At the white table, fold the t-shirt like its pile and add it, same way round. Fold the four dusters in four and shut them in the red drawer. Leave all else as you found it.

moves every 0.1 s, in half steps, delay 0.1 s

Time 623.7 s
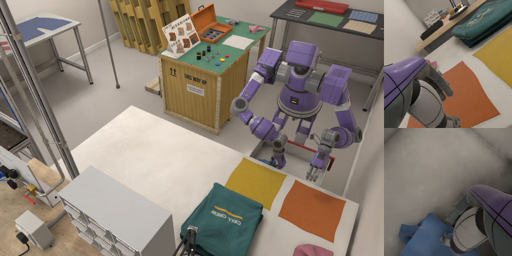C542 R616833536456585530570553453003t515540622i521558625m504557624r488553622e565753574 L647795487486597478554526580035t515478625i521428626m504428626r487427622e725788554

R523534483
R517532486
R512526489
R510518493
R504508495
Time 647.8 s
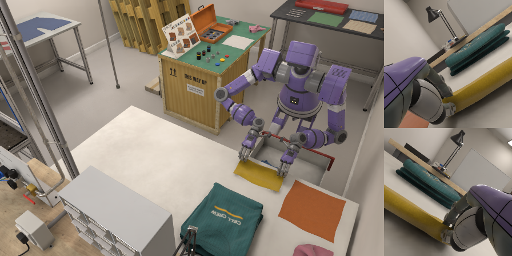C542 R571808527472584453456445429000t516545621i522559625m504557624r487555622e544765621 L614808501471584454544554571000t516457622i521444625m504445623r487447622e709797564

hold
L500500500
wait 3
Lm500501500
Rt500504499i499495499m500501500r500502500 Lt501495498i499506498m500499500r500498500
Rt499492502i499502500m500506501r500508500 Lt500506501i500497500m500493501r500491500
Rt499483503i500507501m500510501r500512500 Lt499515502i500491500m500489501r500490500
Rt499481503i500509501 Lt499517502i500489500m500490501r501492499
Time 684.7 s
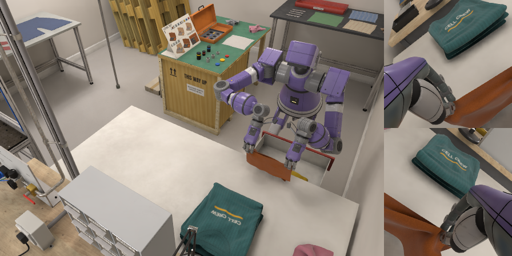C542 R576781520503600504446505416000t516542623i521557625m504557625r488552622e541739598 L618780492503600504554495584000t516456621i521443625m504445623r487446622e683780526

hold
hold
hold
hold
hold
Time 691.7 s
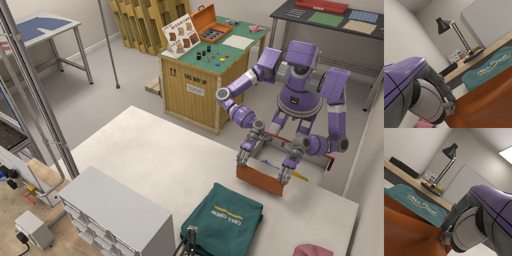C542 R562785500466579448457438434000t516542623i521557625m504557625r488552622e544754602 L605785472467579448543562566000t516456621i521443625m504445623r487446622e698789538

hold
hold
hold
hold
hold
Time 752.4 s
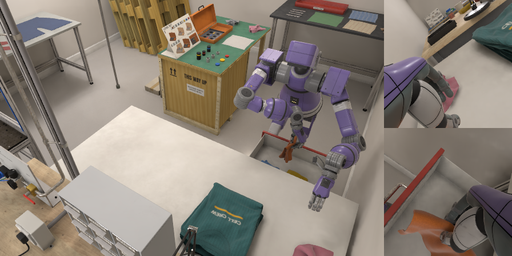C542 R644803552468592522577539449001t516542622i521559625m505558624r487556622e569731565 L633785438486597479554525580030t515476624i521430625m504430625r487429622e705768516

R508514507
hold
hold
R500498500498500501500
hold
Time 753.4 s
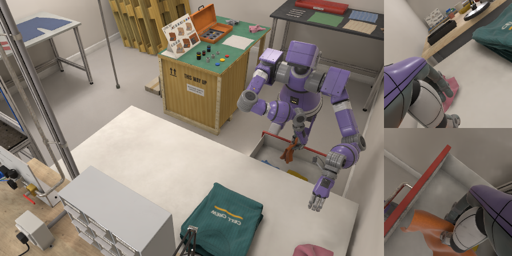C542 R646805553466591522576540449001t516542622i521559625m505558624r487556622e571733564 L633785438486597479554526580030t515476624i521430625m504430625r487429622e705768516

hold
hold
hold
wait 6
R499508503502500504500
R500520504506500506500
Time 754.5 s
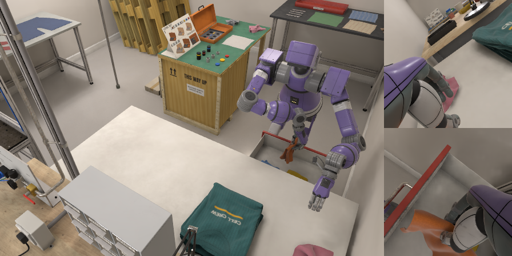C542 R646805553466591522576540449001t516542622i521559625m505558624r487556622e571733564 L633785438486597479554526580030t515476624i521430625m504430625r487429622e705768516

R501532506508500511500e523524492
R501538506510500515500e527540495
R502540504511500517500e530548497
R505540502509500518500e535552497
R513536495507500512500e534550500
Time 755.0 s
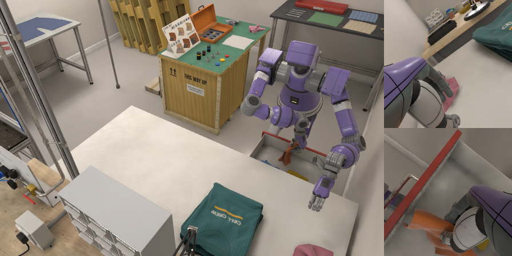C542 R645813555457585530571553453001t516542622i521559625m505558624r487556622e577740562 L633785438486597479554526580030t515476624i521430625m504430625r487429622e705768516

R520530487504500507500e534550504
R528528480503500505500e540550506
R533526478e544548506
R536522478e540542508
R535520477e537540510
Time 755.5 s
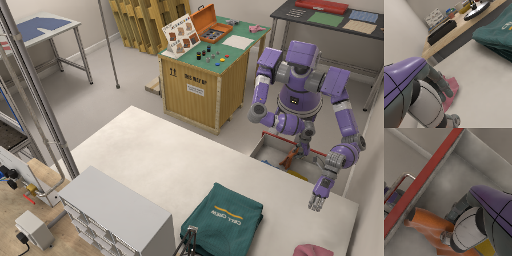C542 R652822551450580534566560455001t516542622i521559625m505558624r487556622e590756564 L633785438486597479554526580030t515476624i521430625m504430625r487429622e705768516

R533520478496498497500e535538511
R534520479e534538513
R532522479496500493500e532536517
R528526480495500491500e525536521
R529528482493500490500e523536522
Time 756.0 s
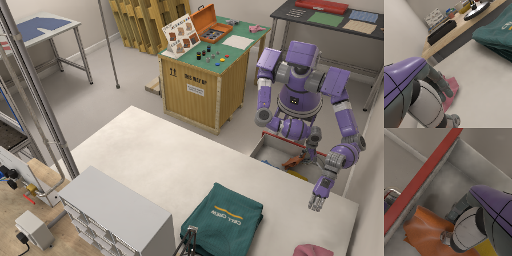C542 R661828545453582532568557454001t516542622i521559625m505558624r487556622e599766568 L633785438486597479554526580030t515476624i521430625m504430625r487429622e705768516

R527528483493500490500e524536523
R527528483493500490500e524534523
R525530484493500490500e525534525
R522530486494500492500e525532525
R520528487494500492500e524528523
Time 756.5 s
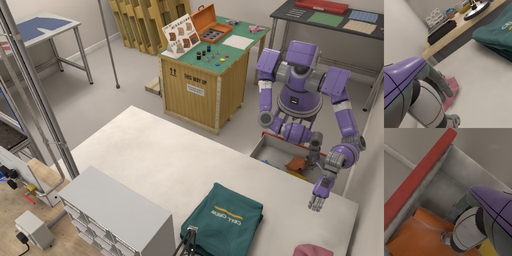C542 R668835540459587528572549452001t516542622i521559625m505558624r487556622e604774573 L633785438486597479554525580030t515476624i521430625m504430625r487429622e705768516

R517524489494500494500e519522519
R510516493495500496500e512514514
R505508497e506508508
hold
hold
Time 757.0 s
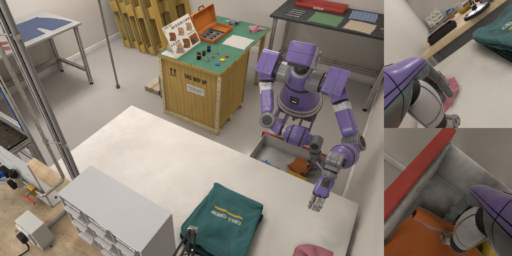C542 R672841538463590524574544450001t516542622i521559625m505558624r487556622e609779577 L633785438486597479554526580030t515476624i521430625m504430625r487429622e705768516

hold
R505500497i499492497
R509500495t500503498i499496498m500501500r500503500
R507500496t499491501i500505500m499507501r500509500
Rt499483502i500511500m499511501r501508499
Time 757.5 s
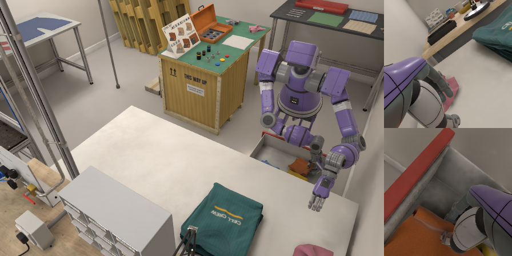C542 R673841537463590524574544450004t516541622i521559624m504561624r487559622e610778577 L633785438486597479554526580030t515476624i521430625m504430625r487429622e705768516

Rt499482502i500512501r500509500
Rt500489502i500507501m500505501r500508500
R504498498497500495500
R504496495494500489500t500498500i500501500m500501500
R504492495489500483500m500501500
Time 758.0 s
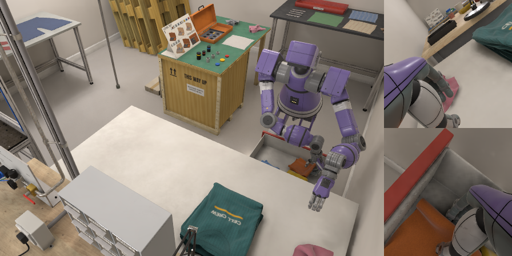C542 R674840537467592522576540449032t515524625i521570626m504570625r488570622e609779577 L633785438486597479554526580030t515476624i521430625m504430625r487429622e705768516

R507486496486500478500r500501500
R504472498485500476500t500499500m500501500r500501500
R497456499484500475500i500501500m500501500r500502500
R492438502484502479500m500501500r500501500
R488424502488504482500
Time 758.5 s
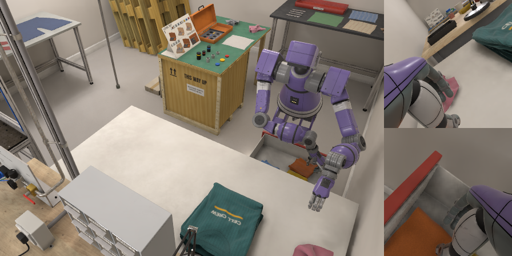C542 R674831536487599508582515444034t515522624i521572625m504571625r488572622e597782583 L633785438486597479554526580030t515476624i521430625m504430625r487429622e705768516

R476424502491508487500e451488501
R463428504494512492500t500501500r500499500e439474492
R449434507496512493500i500499500m500499500e436474498
R438438508496514493500m501500500r500498500e434482513
R432448509496514493500t501505500i500497500m500499500r500499500
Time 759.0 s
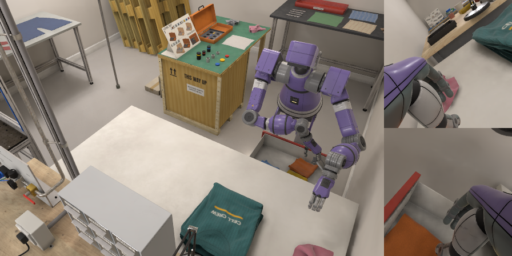C542 R664812537497600502576503436033t515523624i521571625m504571625r488571622e581778584 L633785438486597479554526580030t515476624i521430625m504430625r487429622e705768516

R430454508497514495500t500501500i500499500m500499500
R431460507499516498500
R432464505500520500500t500498500
R431470503500522500500
R427470503500524500500
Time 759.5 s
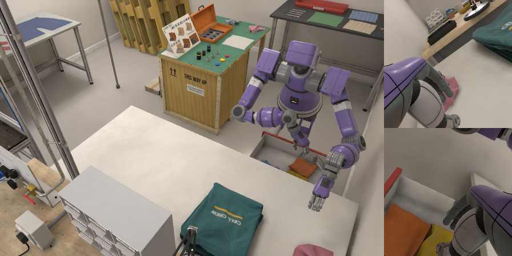C542 R647802538500600500566500425031t515524624i521570625m504570625r488571622e569776590 L633785438486597479554526580030t515476624i521430625m504430625r487429622e705768516

R422472503500524500500
R420474502501524502500
R421478501501522502500
R419478501500522500500
R419480501500522500500
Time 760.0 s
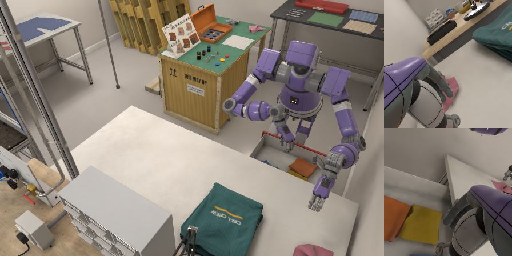C542 R626795539500600500548500412031t515524624i521570625m504570625r488571622e557772600 L633785438486597479554526580030t515476624i521430625m504430625r487429622e705768516

R418482499501524502500
R421486497501524502500e463474538
R420488495500524500500
R423490496500526500500
R424492493498530501500
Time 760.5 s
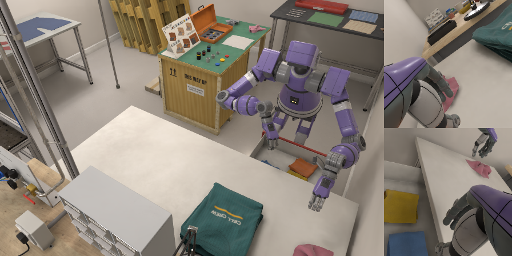C542 R604790539500600500528499404031t515524624i521570625m504570625r488571622e547766612 L633785438486597479554526580030t515476624i521430625m504430625r487429622e705768516

R426492492496532500500
R425492491496534500500
R427494491498534501500
R426496490498534501500
R432496487496532500500
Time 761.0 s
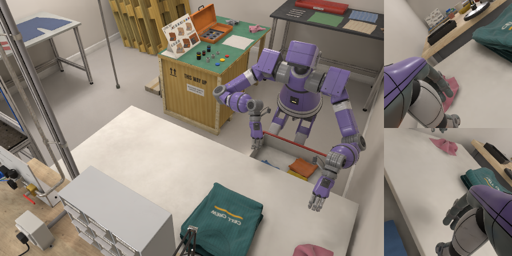C542 R582788536500600497494497400031t515524624i521570625m504570625r488571622e543762622 L633785438486597479554526580030t515476624i521430625m504430625r487429622e705768516

R439498487496528500500
R451498490498522501500
R465500494498516501500
R483500498
R496500500500502500500
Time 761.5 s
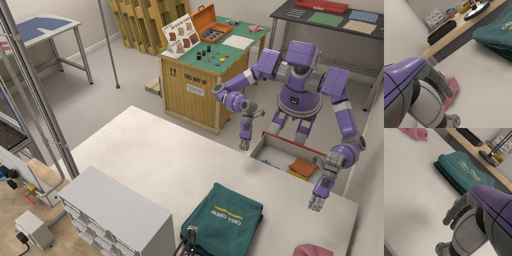C542 R570788534499600494476494403031t515524624i521570625m504570625r488571622e542761625 L633785438486597479554526580030t515476624i521430625m504430625r487429622e705768516

hold
hold
E507492
E526472
E546451
E553443
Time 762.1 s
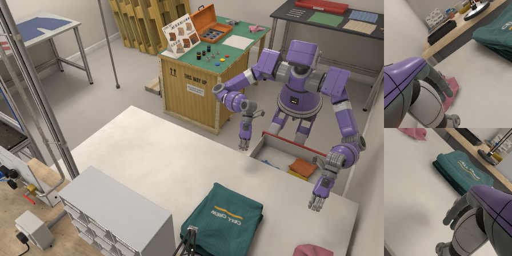C542 R570788534499600495476495403031t515524624i521570625m504570625r488571622e542761625 L633785438486597479554526580030t515476624i521430625m504430625r487429622e705768516

E541456
hold
hold
hold
hold
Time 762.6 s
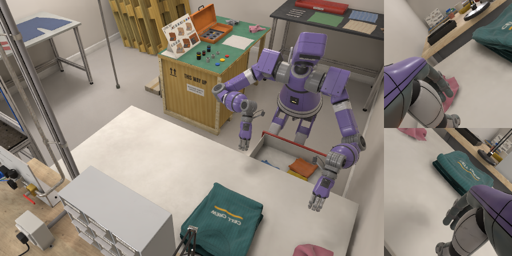C542 R571788534499600495476495403031t515524624i521570625m504570625r488571622e542761625 L633785438486597479554526580030t515476624i521430625m504430625r487429622e705768516

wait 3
R500498500 L500498500
Re494502493 Le503504495
Re491508490 L500498500e504512491
Re492516488 L500498500e501518489
R499496498e494520485 Le499520490
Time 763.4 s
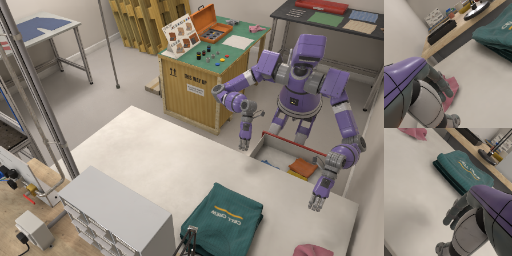C542 R571788534499600495476495403031t515524624i521570625m504570625r488571622e540763623 L633785438486597479554525580030t515476624i521430625m504430625r487429622e706770515

Re493524483 Le497524488
Re491526482 Le498526486
Re491526482 Le498526486
Re493526481 Le496526486
Re493524481 Le496524486
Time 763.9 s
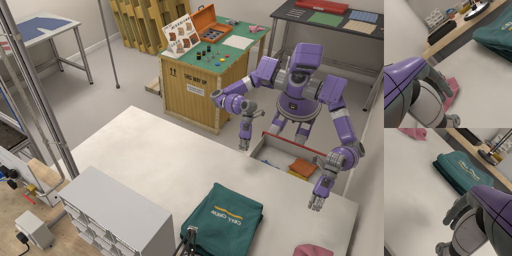C542 R571787534499600495476495403031t515524624i521570625m504570625r488571622e539769620 L633785438486597479554526580030t515476624i521430625m504430625r487429622e705776512

R500502500e493522481 L500500500e497524488
Re494518485 Le497520490
Re496516486 L500502500e498516492
Re497512488 Le498512494
R500502500
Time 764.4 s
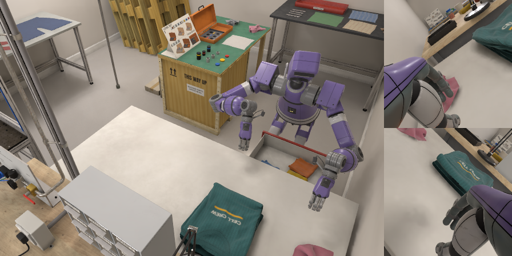C542 R571788534499600495476495403031t515524624i521570625m504570625r488571622e537774615 L633785438486597479554526580030t515476624i521430625m504430625r487429622e704781509

hold
hold
hold
hold
hold
L495502491498498501500i500501500r500501500
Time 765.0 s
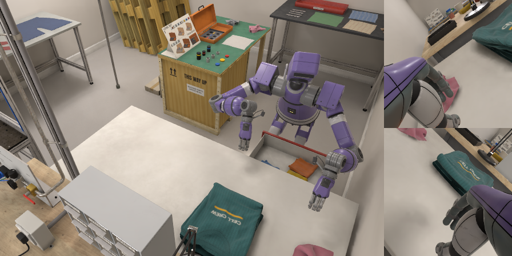C542 R571788534499600495476495403031t515524624i521570625m504570625r488571622e537775615 L633785438486597479554526580030t515476624i521430625m504430625r487429622e704782508

L492504477t500498500i500502500m500502500r500503500
R500500500 L489506466497496503500t500496500m500501500
L486508456495494504500t500499500i500502500m500502500
L482512449495494504500t500499500m500501500r500503500
L481516447495492504500t500495499i500504499m500502499r500504500
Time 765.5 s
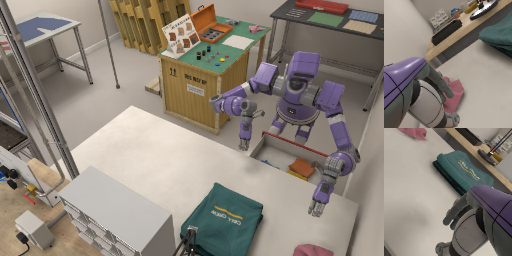C542 R571788534499600495476495403031t515524624i521570625m504570625r488571622e537775615 L630787430485596476551529581026t515474624i521433625m504432625r487432622e699782507

L484518448493492504500t500497500i500504500m500504500
L484522448493492504500t500497500i500504500m500504500r500504500
L483524451493492504500t500498501i500503501m500504501
L483526453492492502500i500504500m500504500r500504500
L485524452492492502500t500497500m500504500
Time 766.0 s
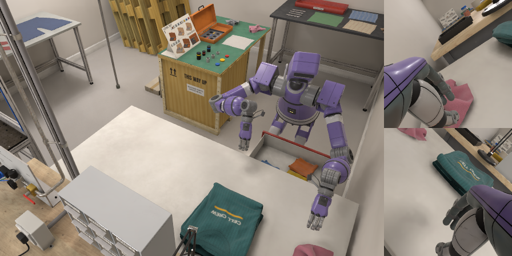C542 R571788534499600495476495403031t515524624i521570625m504570625r488571622e537775615 L625792416484594470544534583017t515469624i521438626m504437625r487438622e690780505

L485526454493492504500t500496500i500505500m500505500r500504500
L483532453493492504500t500495500m500504500
L483538451493492504500i500505500m500505500r500505500
L485542459492492502500t500496500i500506500m500505500r500505500
L490544470494492502500t499495500i500506500m500505500r500505500
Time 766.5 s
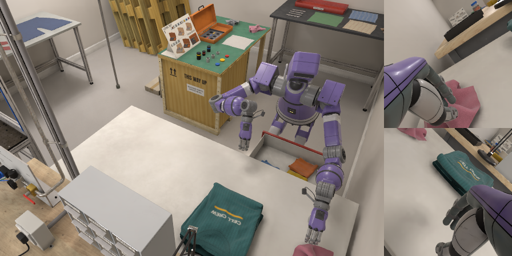C542 R571788534499600495476495403031t515524624i521570625m504570625r488571622e537775615 L620802402483591463536541584003t516463624i521445626m504445625r487445622e676775504

L494546485496494501500m500505500r500504500
L496546495t500495500m500503500
L500538500t501496499i500505498m500502499r500506500
L500528500t501490497i499509497m500503499r500505500
L502516499t502485494i499512495m500504498
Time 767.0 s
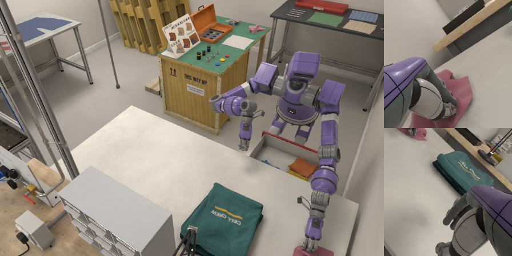C542 R571788534499600495476495403031t515524624i521570625m504570625r488571622e537775615 L619812400484591461534542584000t515458624i521449626m504450625r487452622e671775505

Lt502483493i498513495m500505498
hold
hold
hold
L500506506
L498506515502502499500
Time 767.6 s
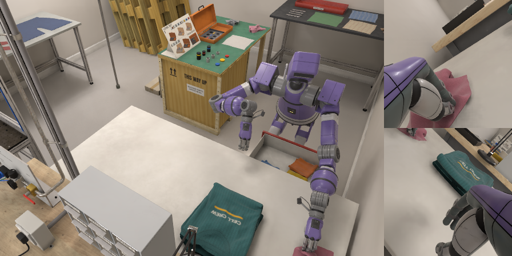C542 R571788534499600495476495403031t515524624i521570625m504570625r488571622e537775615 L619812400484590461534543584000t513456623i519449626m503451625r487453622e671775505

L497506526502504499500
L495506535502506499500
L493506541502508499500
L493508541504508499500
L491508544503508497500
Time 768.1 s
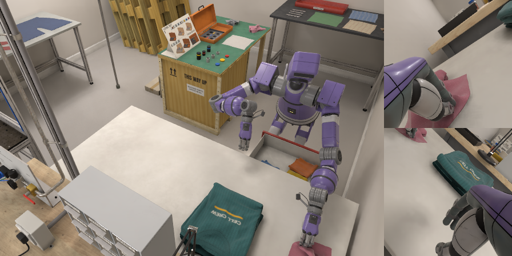C542 R571788534499600495476495403031t515524624i521570625m504570625r488571622e537775615 L618812407482591462537542583000t513456623i519449626m503451625r487453622e677783508

L492508546503508497500
L494508545504508499500
L496508545504508499500
L494508545504510499500
L494508545504510499500
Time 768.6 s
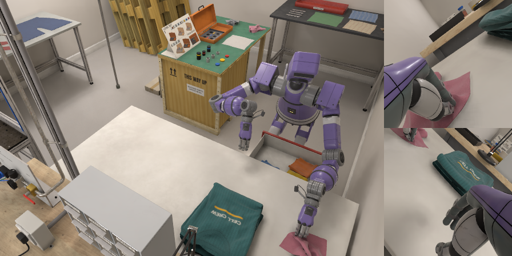C542 R571788534499600495476495403031t515524624i521570625m504570625r488571622e537775615 L616812420481591465544540580000t513456623i519449626m503451625r487453622e685791512

L496508547504510499500e529516509
L496508547504510499500e529514509
L498508546503510497500e525512510
L496508547503508497500e524512512
L498508546503508497500e523512510
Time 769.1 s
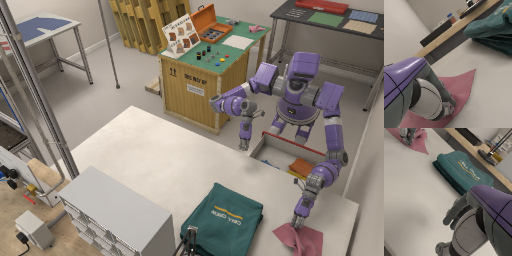C542 R571788534499600495476495403031t515524624i521570625m504570625r488571622e537775615 L615812430478592467551539577000t513455623i519449626m503451625r487453622e691794514

L498508546504510499500e522512513
L497508544506510498500
L498508540504508499500
L500508531504506499500
L500508523503504497500
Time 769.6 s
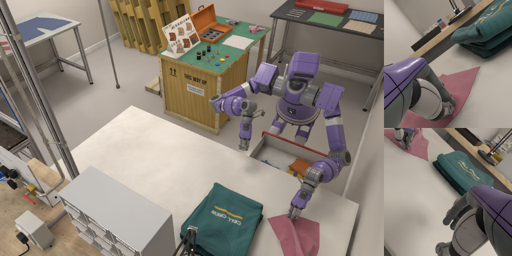C542 R571788534499600495476495403031t515524624i521570625m504570625r488571622e537775615 L614812442477593470557538573000t513455623i519449626m503450625r487453622e697797518

L500508515
L500508506502502499500
hold
hold
hold
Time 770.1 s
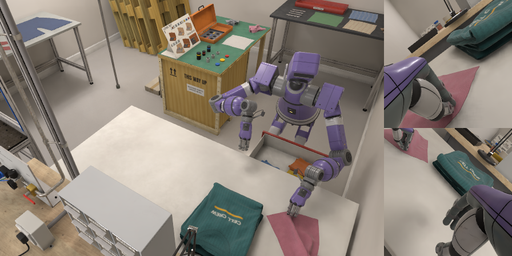C542 R571788534499600495476495403031t515524624i521570625m504570625r488571622e537775615 L614812444477593472558537572000t513455623i519449626m503450625r487453622e698797518

L503508510
L505508517
L510508528501502498500
L512508536503504497500
L513508540503504497500
L512508544503506497500
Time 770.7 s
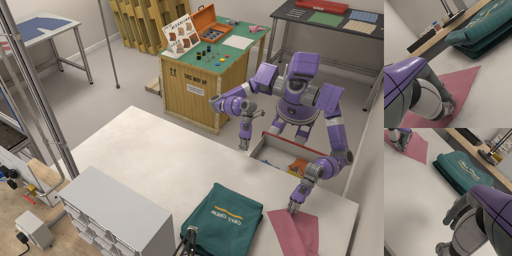C542 R571788534499600495476495403031t515524624i521570625m504570625r488571622e537775615 L616812451477593473560536572000t513455623i519449626m503450625r487453622e703798520

L513508546
L515508546503504497500
L515508546503506497500
L513508546503506497500
L513508546505504496500
